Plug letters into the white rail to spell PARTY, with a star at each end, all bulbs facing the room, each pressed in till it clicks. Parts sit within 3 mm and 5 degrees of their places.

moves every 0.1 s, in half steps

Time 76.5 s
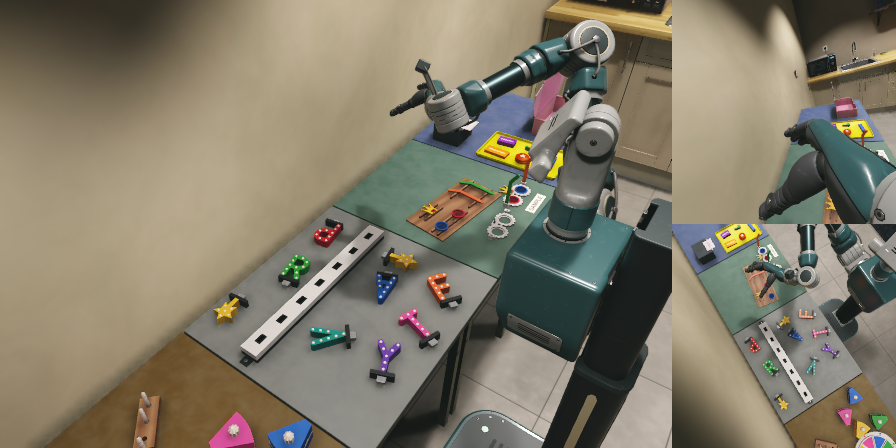C540 R535651550439552560564488576096t515488623i521606624m504606625r487607622l472604602e624614527

R500498496
Rm500498500
Ri498500500m500481499r500489501l500498501
R501500498i496500500m500456485r500458494l502476507
Ri495500500m502445462r502437467l506446496
Rm502460457r503450448l507440468
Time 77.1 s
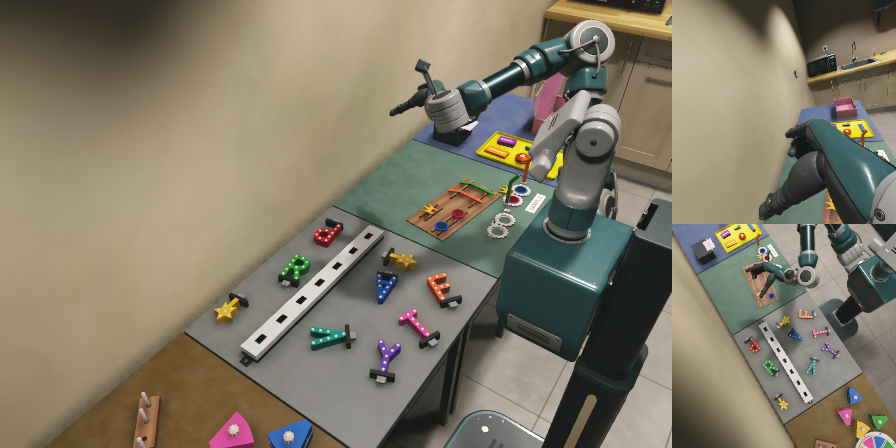C540 R535651550439552560564488576080t515488623i517606624m504560608r488561613l474576609e624614527

Ri498500500m502483470l505463455
Rl501489465
Rm500499494l500500486
Rm500500495r500501495l500501494
R500500496
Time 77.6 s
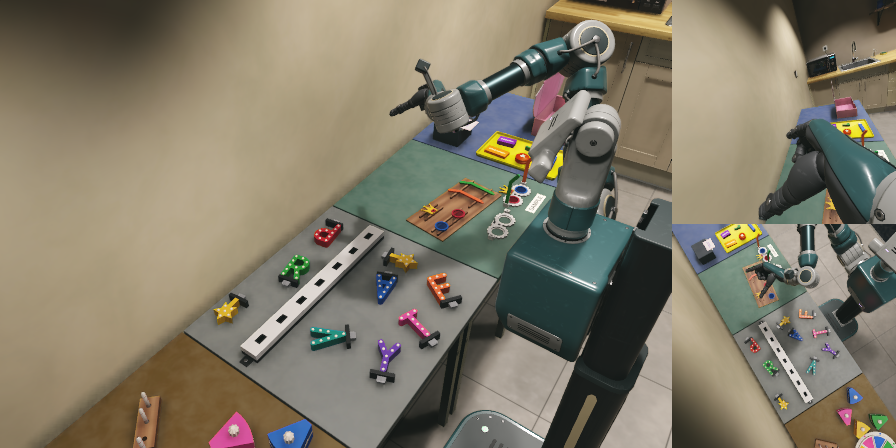C540 R535651550439552560564488576071t515488623i515605624m506543576r490539569l478538562e624614527

R498504493497498503500r500500498
R494510489490498505500r500500499
R489520485482496508500
R482528480476494512500
R478536474468492516500
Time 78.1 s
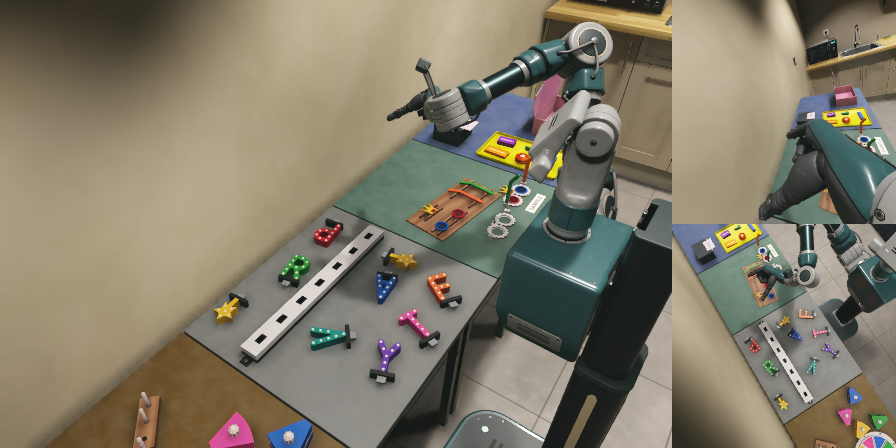C540 R533655548435555552563500578072t515488623i515606624m506543574r490540566l479539560e623616529

R475540465460492519500
R474542456452492524500
R471542446444492528500
R470540439435494529500
R469532430428496532500
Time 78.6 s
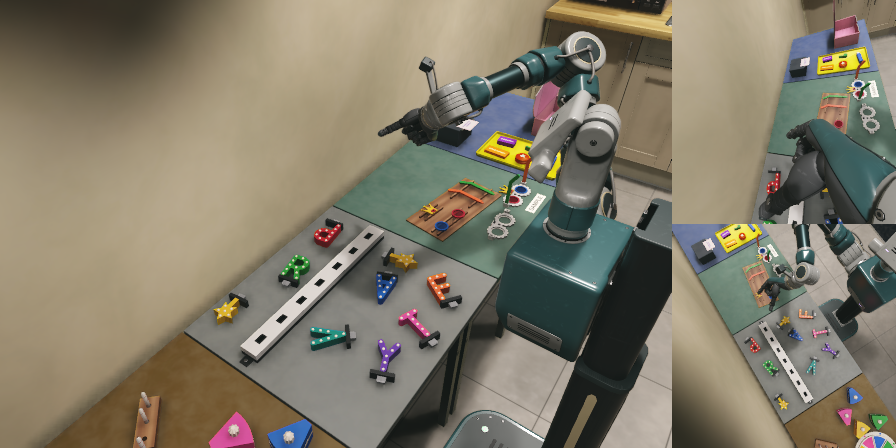C540 R526666536421556523553546571072t515488623i515606624m506543574r490540566l479539560e625624536

R470520422422498536500
R473502415415502538500e522564536
R477482414408504539500e525570535
R482462418399508540500e531574531
R492442426395510539500e537574527
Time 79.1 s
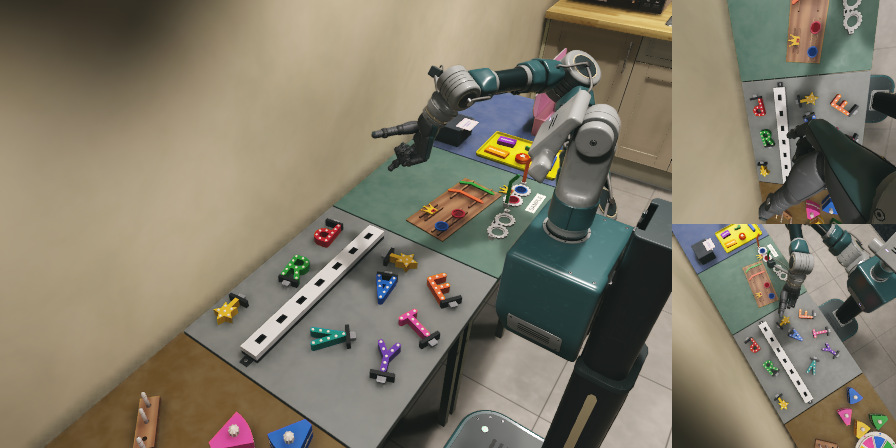C540 R519664514406532491530594512072t515488623i515606624m506543574r490540566l479539560e629639544

R501428436390512535500e539574521
R509420448390510530500e538574517
R516418463390508524500e544574513
R522416481393508521500e542572508
R528418500395508517500e544568502
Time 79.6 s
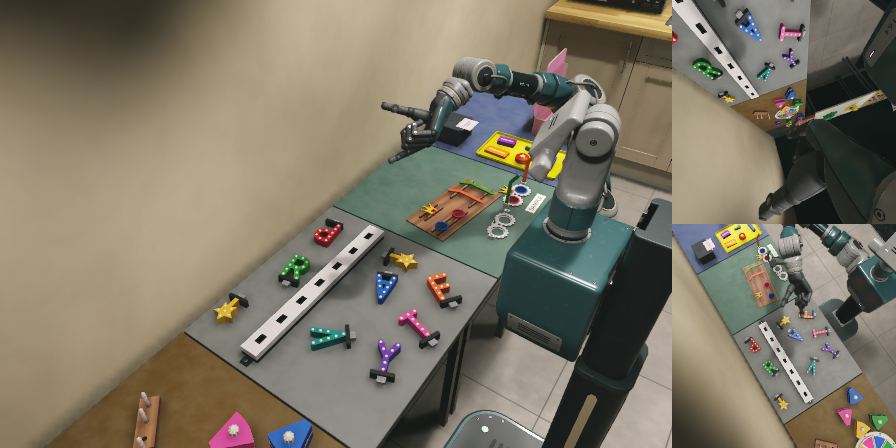C540 R521643504401497488507567426072t515488623i515606624m506543574r490540566l479539560e639656548

R531418519394510515500e548564497
R535418542394512513500e550558492
R538424562395514511500e554554487
R541432582394518508500e558548482
R542444596395520505500
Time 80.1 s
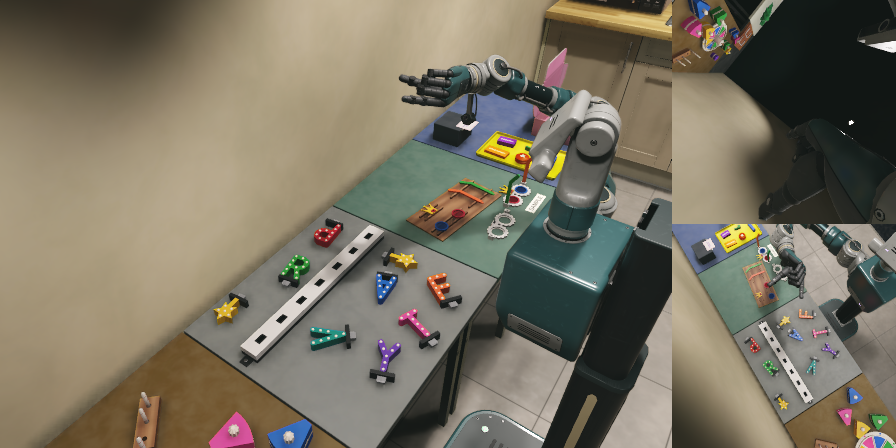C540 R531624518401486509493481402072t515488623i515606624m506543574r490540566l479539560e651669546

R543456605399522502500
R544472607402522499500
R544488607405522497500
R544502603408522494500
R541514593411522491500
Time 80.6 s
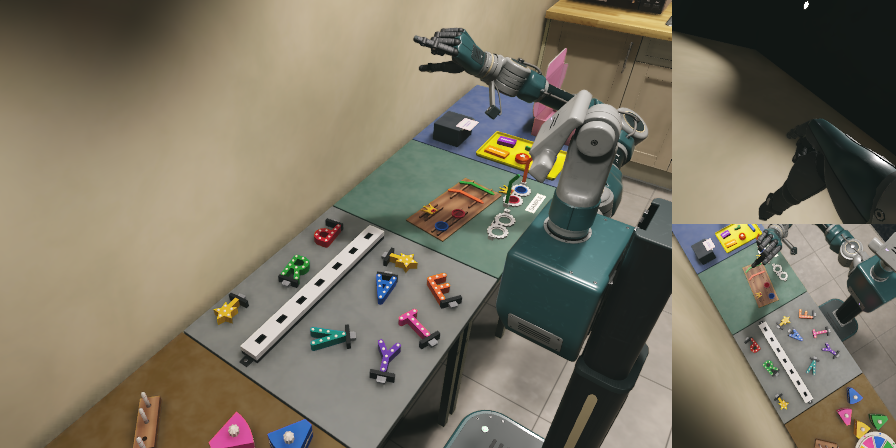C540 R542620546405508532477415453072t515488623i515606624m506543574r490540566l479539560e666672538

R537524581414522488500
R534534567417520487500
R531542553422518485500
R527546536427518483500
R522552521431516480500e523468474
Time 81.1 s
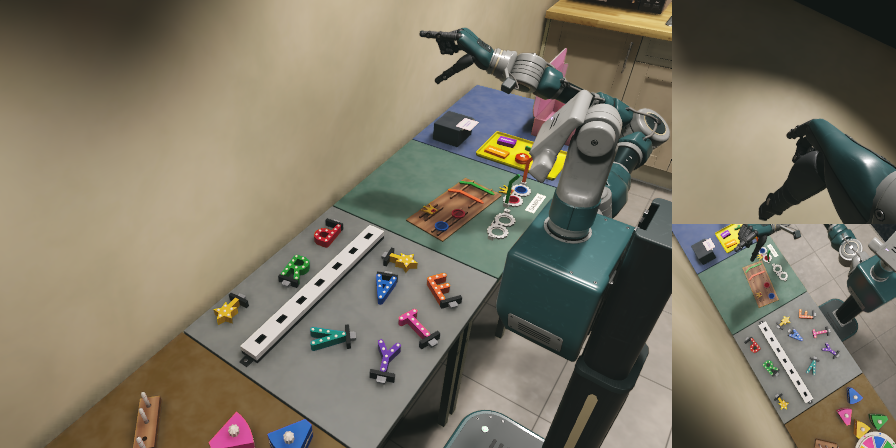C540 R551630563414542529463410523072t515488623i515606624m506543574r490540566l479539560e673670532

R517556506435514479500e532418457
R513556494438512478500e531410454
R508556479439510474500e517426466
R503552469444508474500e502438477
R504550467451506477500e498452482
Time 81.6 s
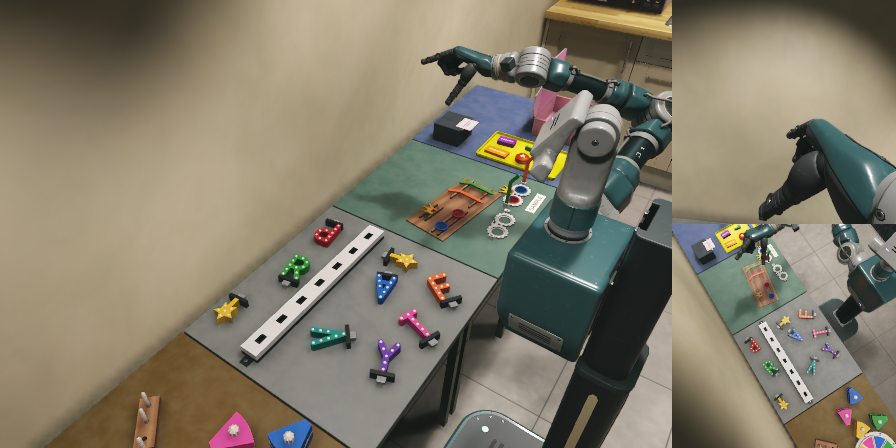C540 R555645561427568507453443568072t515488623i515606624m506543574r490540566l479539560e678654525

R504546463456506476500e497458486
R502540460459506478500e493464491
R501536458463504479500e492468493
R501532458467502481500
R501526460473500481500
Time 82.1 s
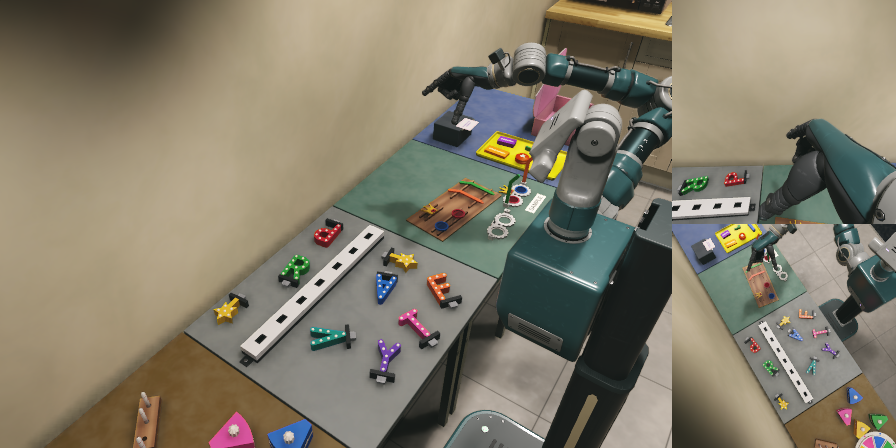C540 R556656551441579484449479583072t515488623i515606624m506543574r490540566l479539560e676644522

R501522464477500482500
R501518470482500486500
R501514475485500490500
R501508481490500492500
R501504487493500495500
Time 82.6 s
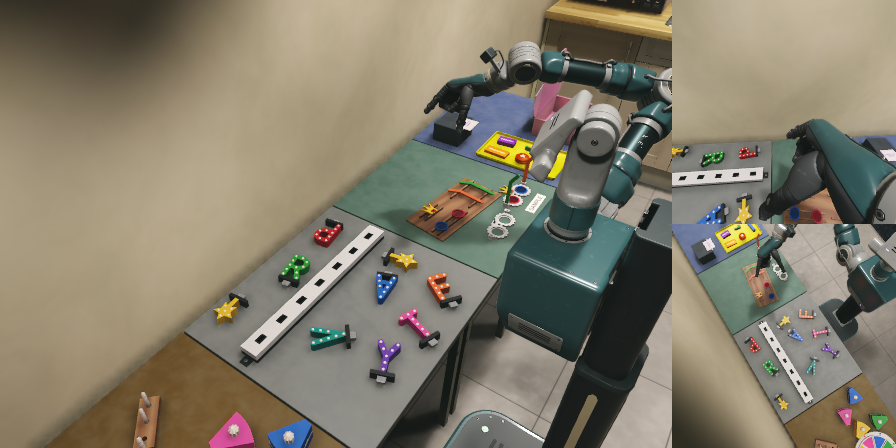C540 R557661543450582471448499585072t515488623i515606624m506543574r490540566l479539560e674639522

hold
R500500496
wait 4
R500498496
hold
R498498495
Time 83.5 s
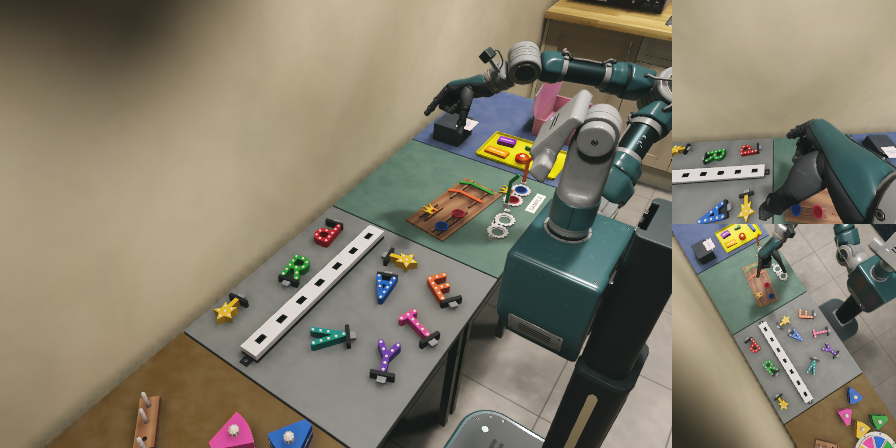C540 R557661543451582470448500585072t515488623i515606624m506543574r490540566l479539560e674639522

hold
R500498496
hold
hold
B499505502
B498514508
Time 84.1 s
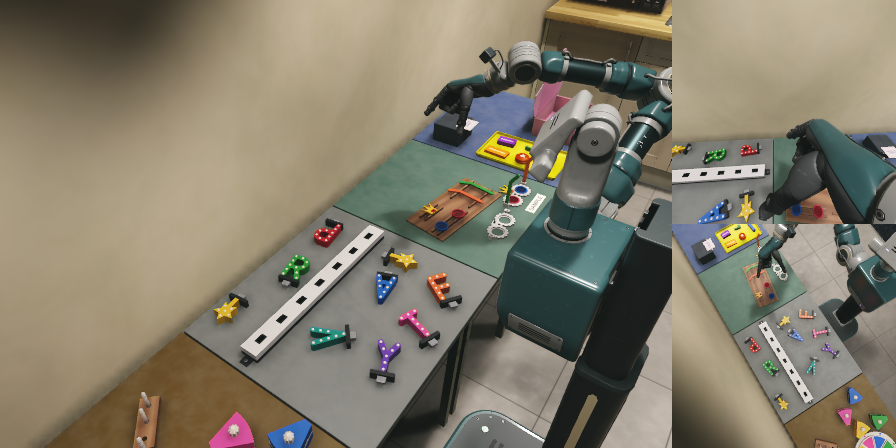C540 R557661542451582470448500585072t515488623i515606624m506543574r490540566l479539560e674639521

B497527515
B495539522
B493550527
B492558532
B491564535
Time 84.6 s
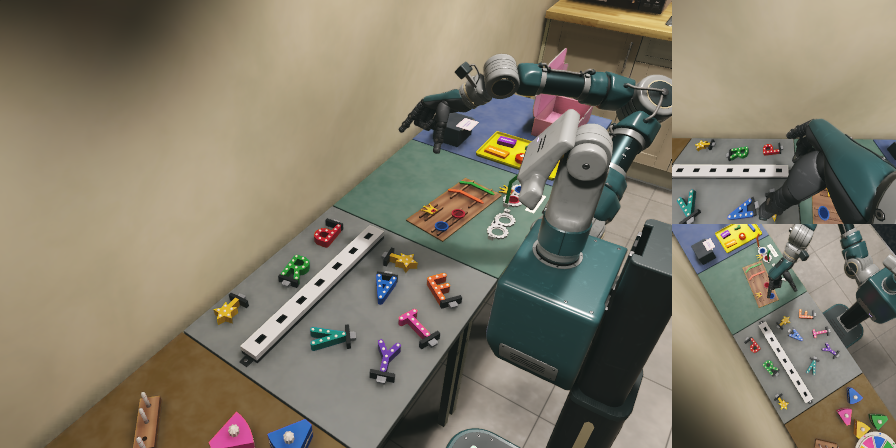C540 R537661520454582466441500581072t515488623i515606624m506543574r490540566l479539560e656638509

B490568538
B489569539
B489568538
B490565536
B491560533
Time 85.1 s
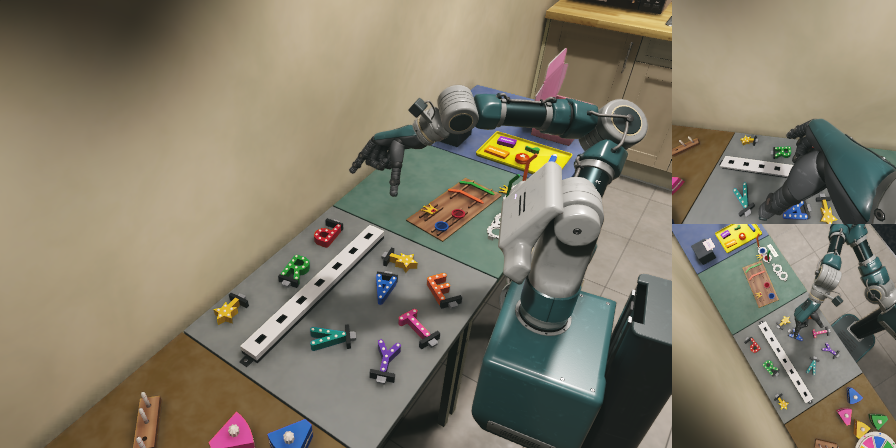C540 R509661480459582460431500572072t515488623i515606624m506543574r490540566l479539560e628639484

B493552529
B494542524
B496532518
R502500501 B497520511
hold
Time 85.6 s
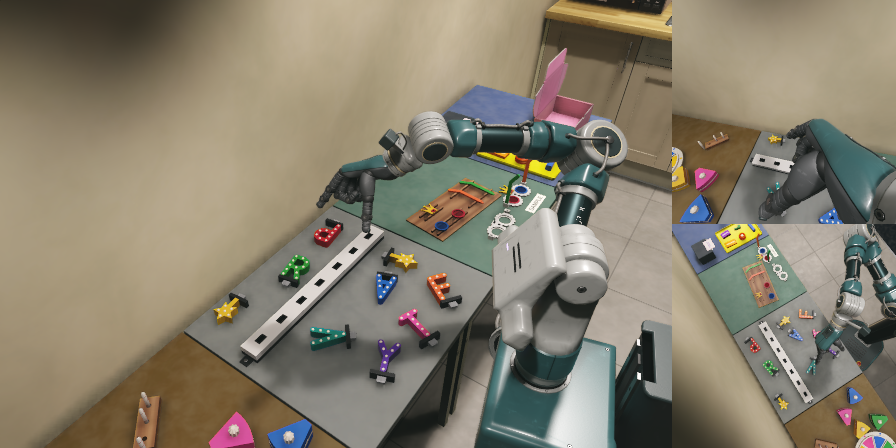C540 R495661454462582457426500567072t515488623i515606624m506543574r490540566l479539560e613639468

hold
hold
hold
hold
hold
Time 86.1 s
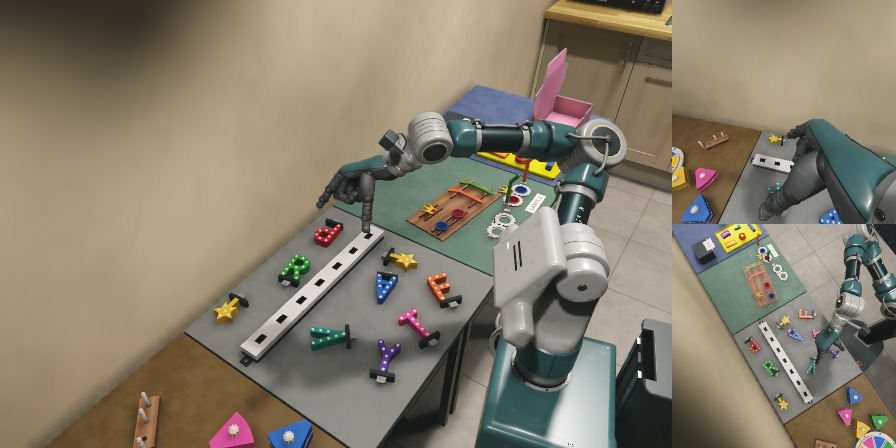C540 R495661455462582457426500567072t515488623i515606624m506543574r490540566l479539560e613639468

hold
hold
hold
hold
R500502500
R495514518506496502500t500506502i500495502
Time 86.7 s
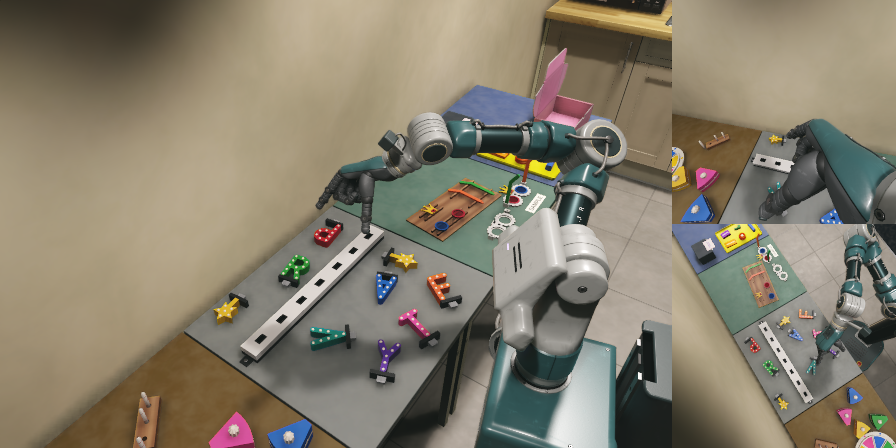C540 R495661454462582457425500567072t515488623i515606624m506543574r490540566l479539560e613639468

R489530539510494506500t500511502i500489502
R484548563516490508500t500511501i500489501
R481560576517488511500t500511500i500489500
R480566585520486510500t500507501i500492501m500500499r500500499l500500499
R478566586520486510500t500499500i500499500m501500500r500501500l501500500
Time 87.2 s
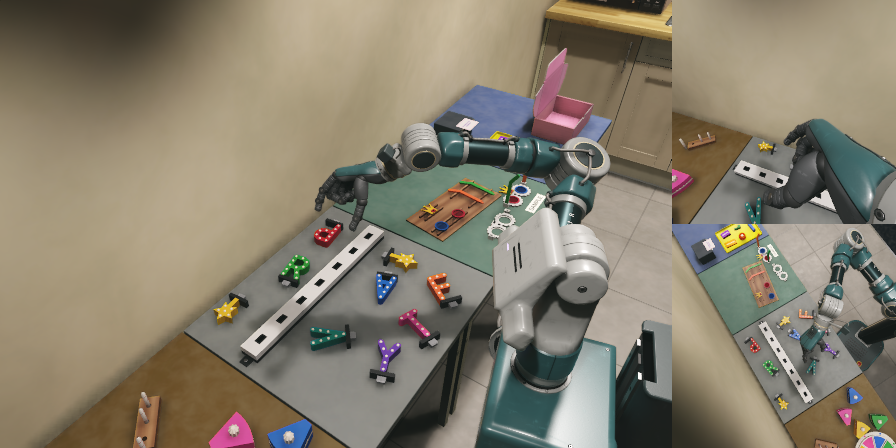C540 R491674471459584464420487559048t515503625i515589626m506543574r490540566l479539560e611654475

R479562588521486502500t500500499i500501500m500500501
R481558589521486495500t500514499i500486499m500500499r500500499l500500499
R485548584520490486500t500499499i500500499m499500500r500499500l499500500e438620534
R486540574518494481500t500502500i500500499l500500501e420636529
R487534572516496476500t500495500i500507500m500500501r500500501l500500501e404614521
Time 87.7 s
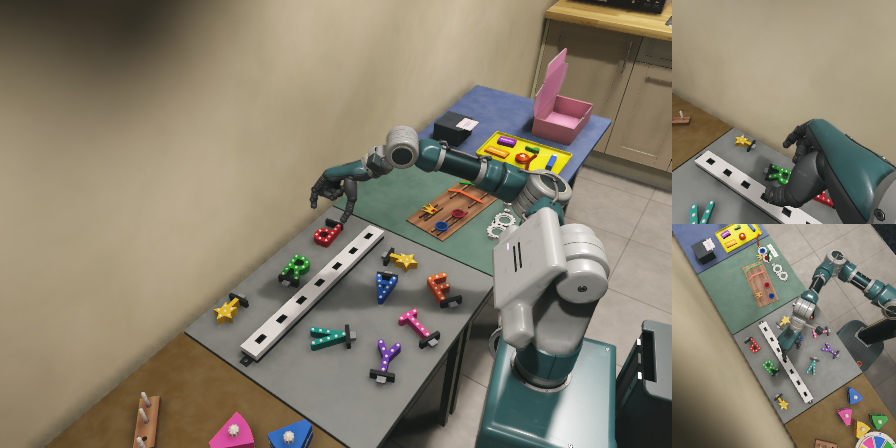C540 R486689493468591474414484548044t515506624i515586625m506543574r490540566l478539560e599679482

R486532574519496469500e402568514
R488534577520498465500
R489536579523502464500
R490540582524504464500
R491544580529504468500
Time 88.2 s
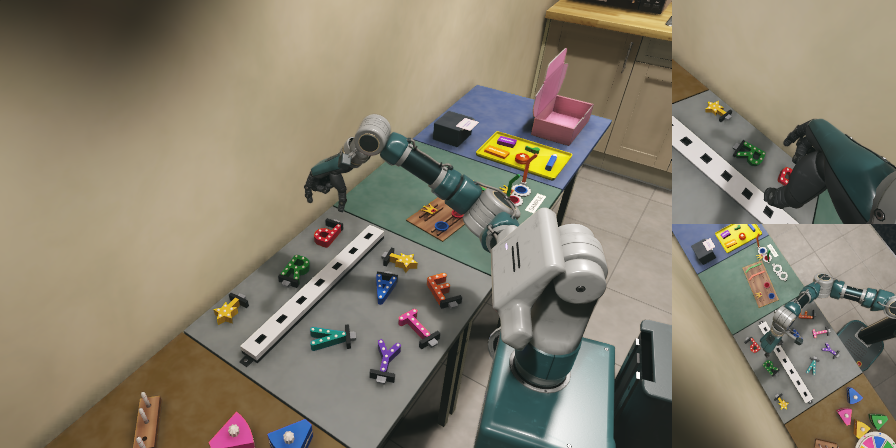C540 R484699514496599489411501545047t515504625i515589626m506543575r490540566l478539560e576690484

R488546577533504474500
R490548571536504479500
R489548567539504483500
R491546563540504485500
R491544557537502488500
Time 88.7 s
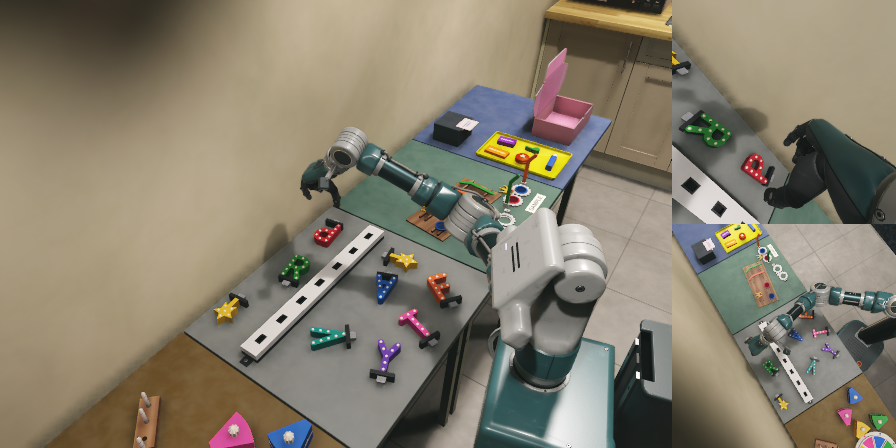C540 R481712533515597518413504548047t515504625i515589626m506543575r490540567l478539560e566692483

R494540549531500491500
R493536540527500491500
R495532530520500493500
R497526518514500497500
R500514506507500498500
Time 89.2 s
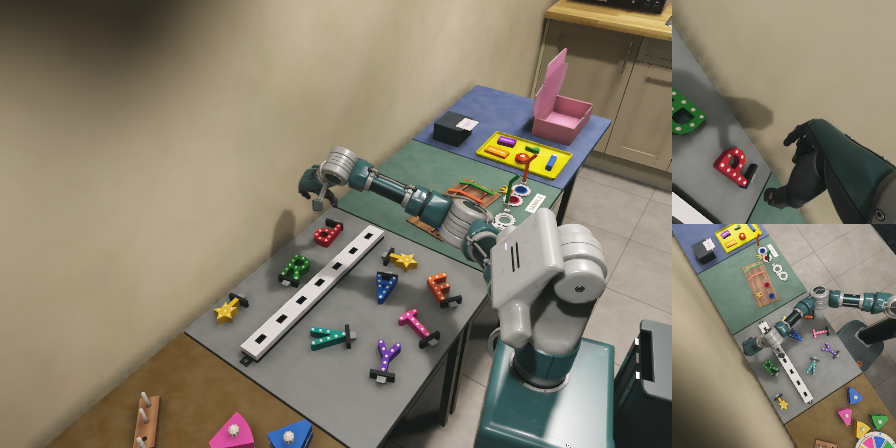C540 R479721544521590537413501549047t515504625i515589626m506543575r490540567l478539560e564695482

R502502501
hold
hold
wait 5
R501518496
R501540498
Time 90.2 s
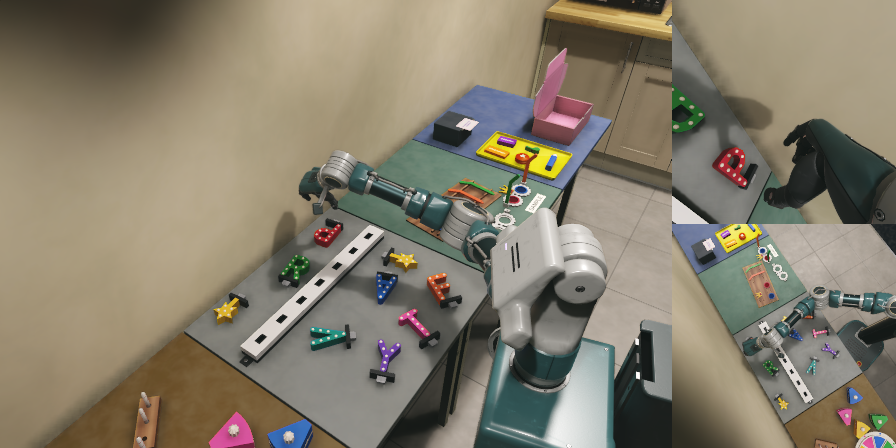C540 R479724544522590538413500549047t515504625i515589626m506543575r490540567l478539560e564695482

R501560498500502500500
R501566498
R501566498
R501558498
R501546498e497510497
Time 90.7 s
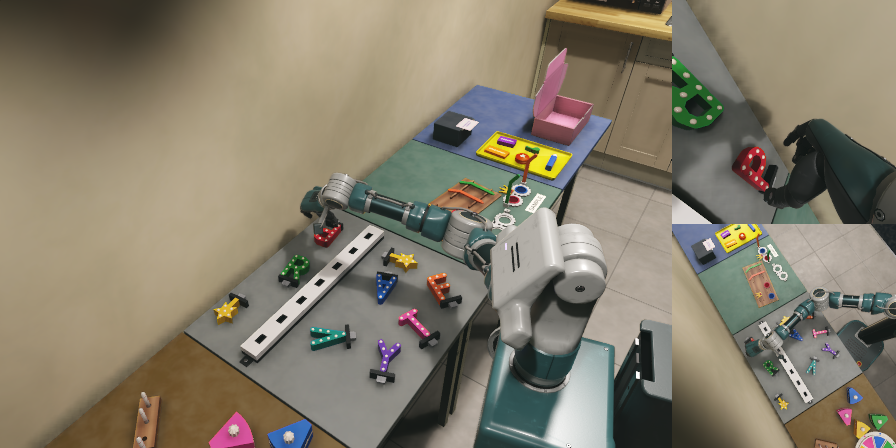C540 R479740544522590538413500550047t515504625i515589626m506543575r490540567l478539560e565701480

R501536498500500500500
R501518498
R501506496
hold
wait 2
R501510496
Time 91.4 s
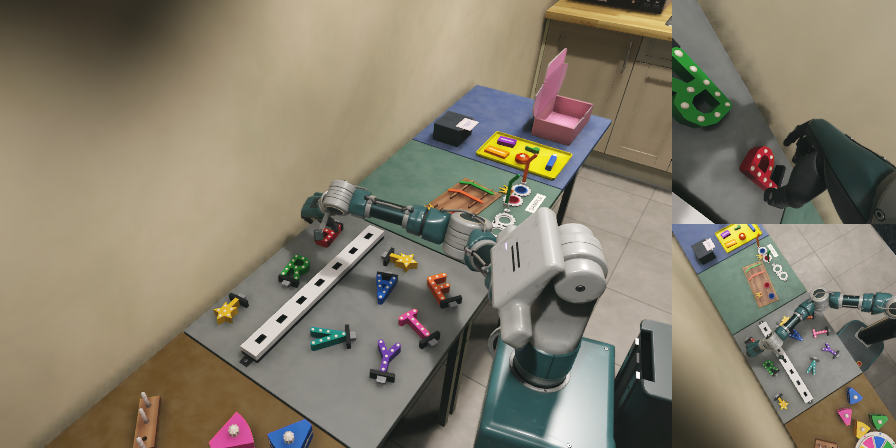C540 R479744544522590538413500550047t515504625i515589626m506543575r490540567l478539560e565701480

R500522496
R500530496
R501530496498500499500
R503526497
R501522496t500502500i500498500
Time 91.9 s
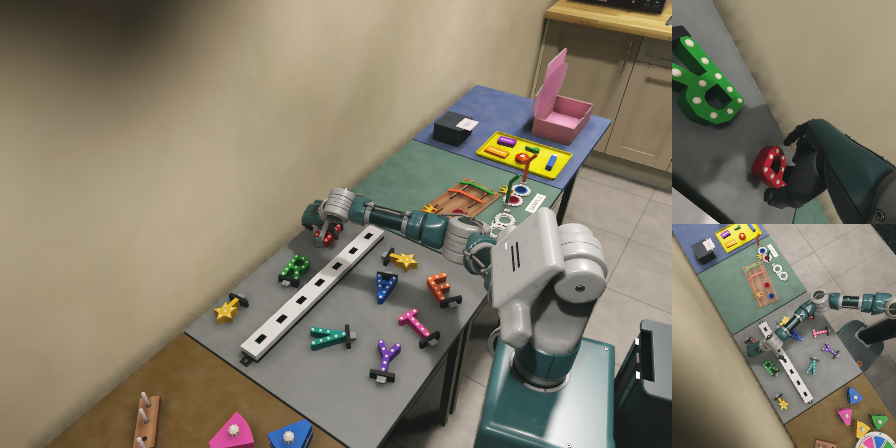C540 R479751544523590537413501550047t515504625i515589626m506543575r490540567l478539560e564704479

R501516498t500504500i500496500
R501514498i500496500
R501508498t500504500i500496500
Rt500503500i500496500
Rt500503500i500496500
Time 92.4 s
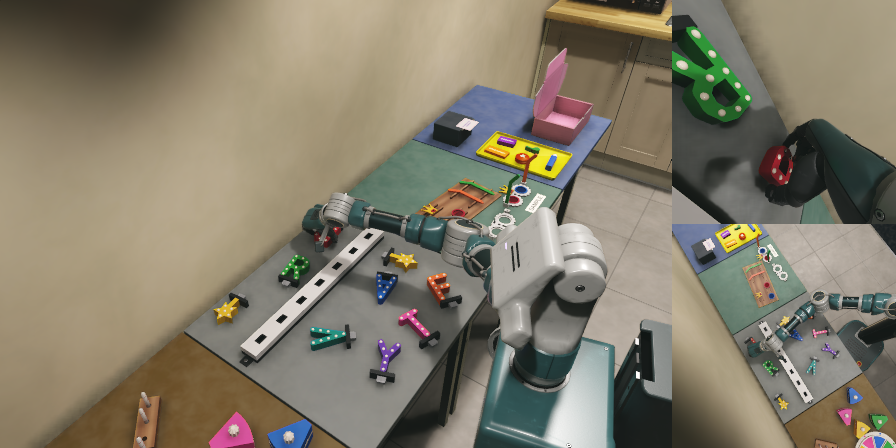C540 R479754544523590537413501550039t515509625i515583626m506543575r490540567l478539560e564705479

Rt500503500i500495500
Rt500503500i500495500
Rt500503500i500495500
Rt500499500i500499500
Rt500504500i500496500m500500499r500500499l501500499
Rt500509499i500492499m500500497r500500497l501500497
Rt501512499i501489498
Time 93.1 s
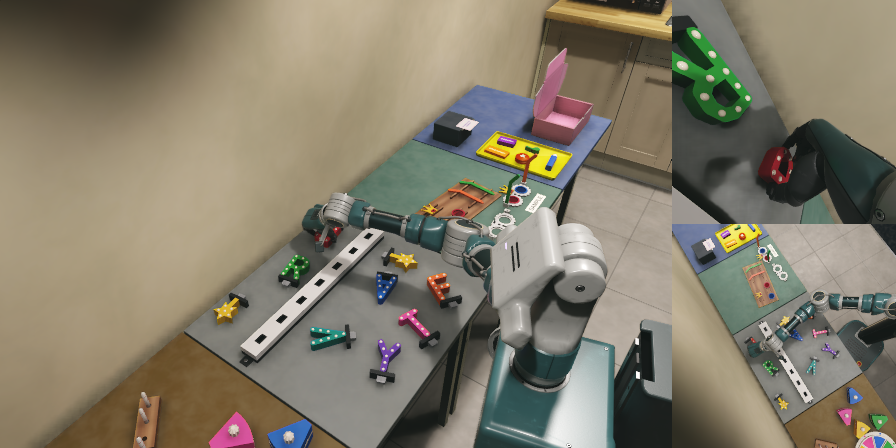C540 R479754544523590537413501550033t515512625i515578626m506543573r490540565l479539559e564705479

Rm500500497r500500497l501500497
R502486490499504502500t500513498i501487498m500500497r500500497l501500497
R502466477499510504500m500500497r500500497
R501450458498518506500t500513499m500500497r500500497l500500498
R500444438495528507500m500500497r500500497l500500498
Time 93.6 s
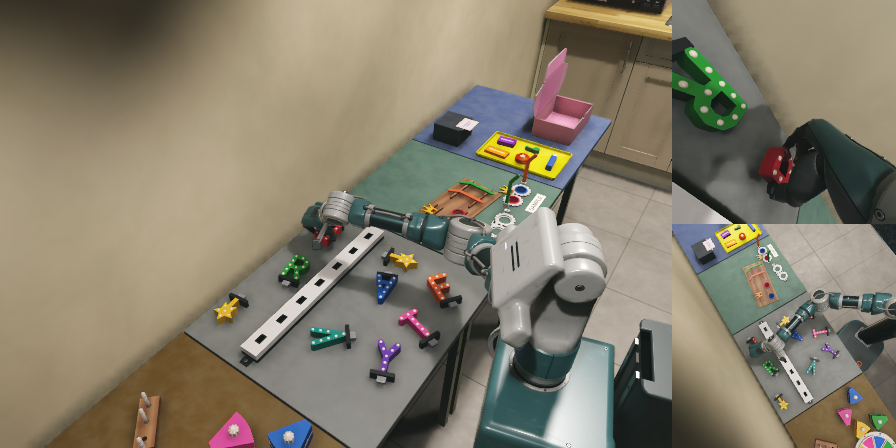C540 R479749540523591535417500555032t515513624i515577625m506544568r491540561l479539555e566704479

R500444423495534509500
R497446418494538510500m500500497r499501498l500501498
R498448416494538510500
R498450416494538510500
R500448416496538511500m500501498r500501499l500501499e477500498
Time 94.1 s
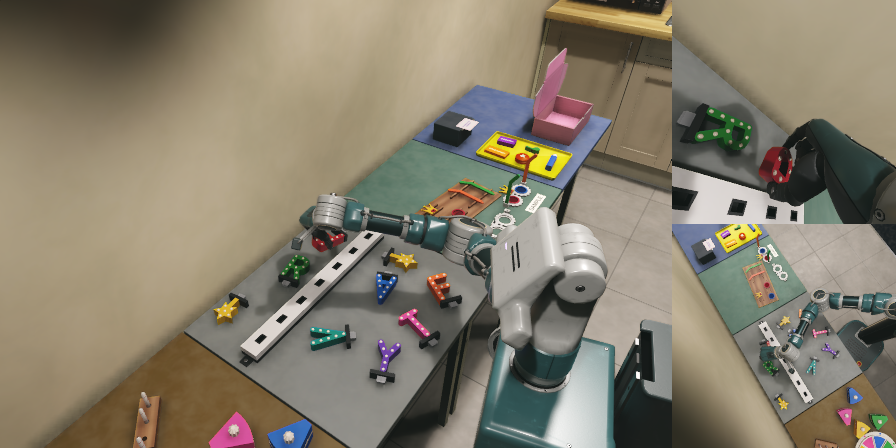C540 R479736520523595523438496578032t515513625i515577625m506544565r490540558l479540552e565704479

R499448418493538512500
R497446424492536516500
R494444431488534519500r500501499l500501499
R493442441486530520500
R490442449484528524500
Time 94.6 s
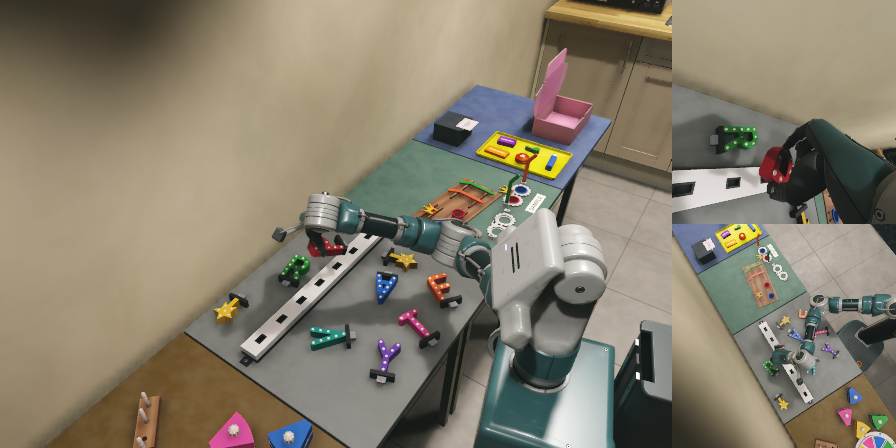C540 R478723502514599509465496594033t515513625i515577625m506545563r490542556l478542551e558705478

R489442455484526526500r499502499
R491444458485522528500
R490444460485520528500
R489442462486520531500e485492499
R487446461488522532500e494484504
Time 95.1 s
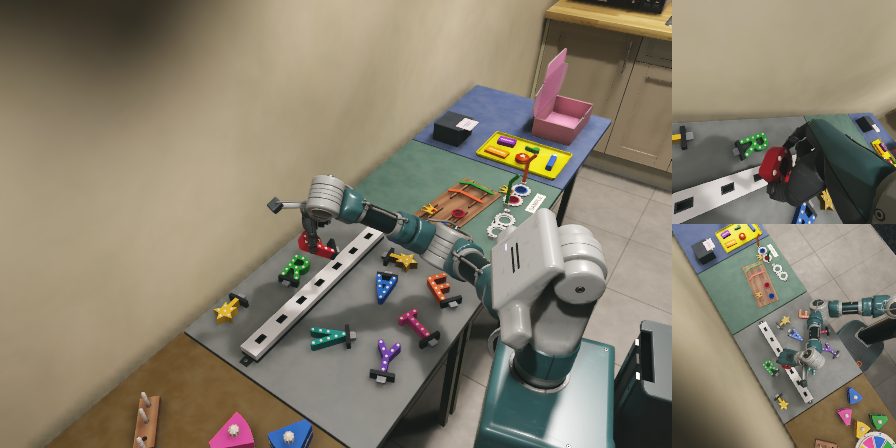C540 R474709492489599495485503599033t515513625i515577625m506545563r489543556l478542551e553705476

R490452460490522532500e502482507
R489466462492520533500e508486507
R488480463494522532500e516490508
R488498465499524532500e521492508
R488514465501524530500e518506503
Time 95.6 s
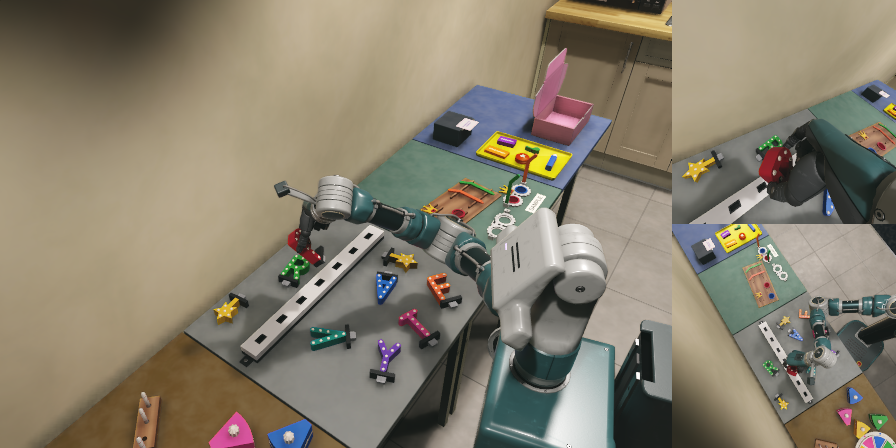C540 R470702483461592494503507600033t515513625i515577625m506545563r489543556l478542551e555701478

R487526467504524529500
R486534471506526530500
R484536470508528529500
R486536469509528527500
R486536469511526528500
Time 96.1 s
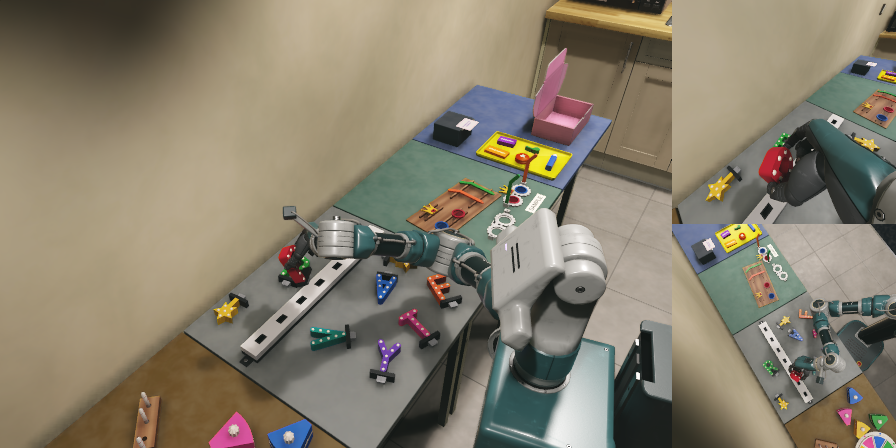C540 R465709476440579511525505597033t515513625i515577625m506545563r489543556l478542551e554710474

R484538468513526528500
R484538468513526527500
R484538468514528525500
R484536470514528525500
R483536472515526523500e472548455
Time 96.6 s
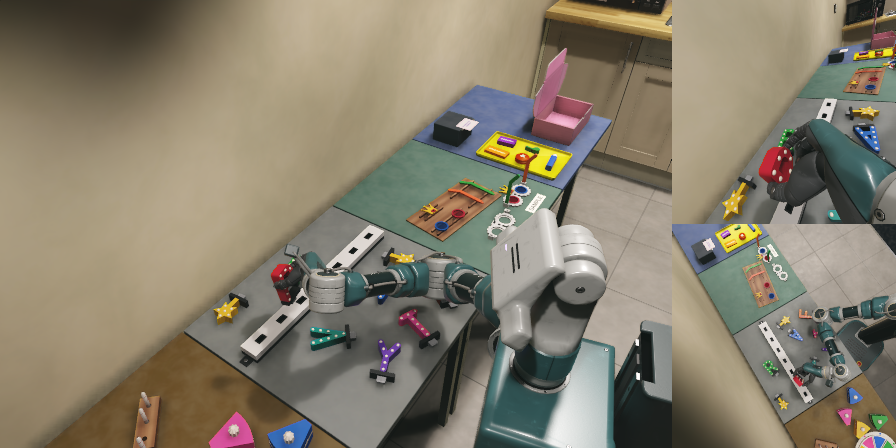C540 R461719470429561535546503589033t514513625i515577625m506545563r489543556l478542551e549721466

R485534473515524521500e477552448
R486534475514520518500e482552446
R490530481511516515500e488544453
R494528487509510510500e497534464
R498522493504506506500e501526475
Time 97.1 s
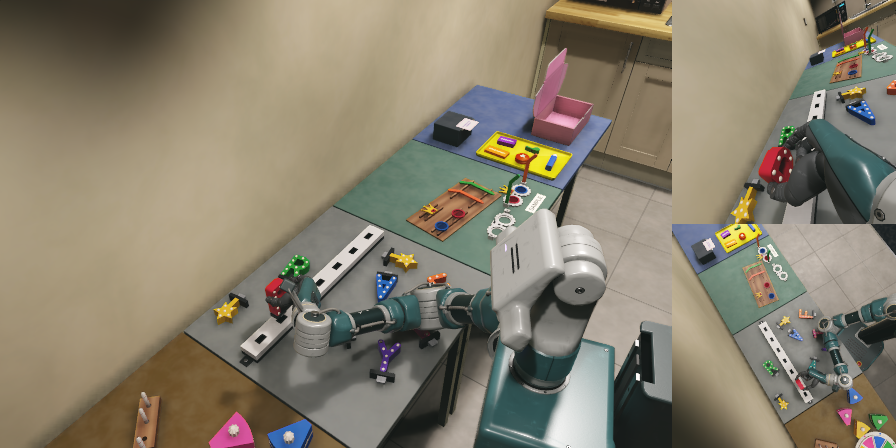C540 R457727465428546552560501580033t514513625i515577625m506545563r489543556l478542551e545732454

R500514496503504503500e502520479
R500506496e501512485
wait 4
R501498498
hold
hold
R503500499499500502500e504508495
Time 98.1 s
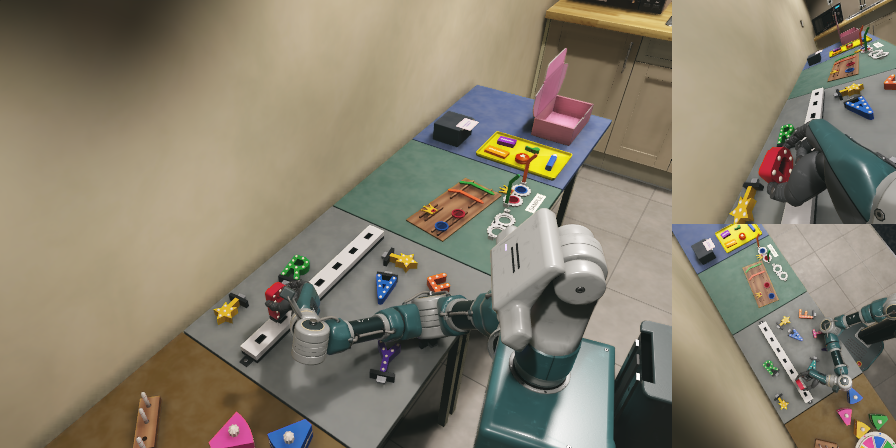C540 R457729465429544554561501579033t514513625i515577625m506545563r489543556l478542551e545735451

R503502499500500504500e509514488
R503506499500500504500e508516484
R501512496e508516484
R500520500e506520483
R498524499e508522479
